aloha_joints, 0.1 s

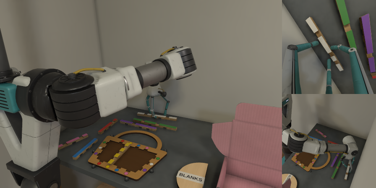R joints 96 24 -113 62 -81 66 92, 695 -111 17, 13 1 -99, -56 83 -7, 61, tips 0 -49 200, 11 6 199, -42 24 199. Torso joints 358. Camera -295 -553 583, 82 44 -37, 46 -89 -5
[1.678, 0.427, -1.978, 1.087, -1.407, 1.154, 1.613, 0.35, 0.000, -0.049, 0.200, 0.011, 0.006, 0.199, -0.042, 0.024, 0.199, 0.358]

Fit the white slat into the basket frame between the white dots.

[1.676, 0.437, -1.978, 1.102, -1.401, 1.163, 1.615, 0.35, 0.000, -0.049, 0.200, 0.012, 0.007, 0.199, -0.041, 0.024, 0.200, 0.358]
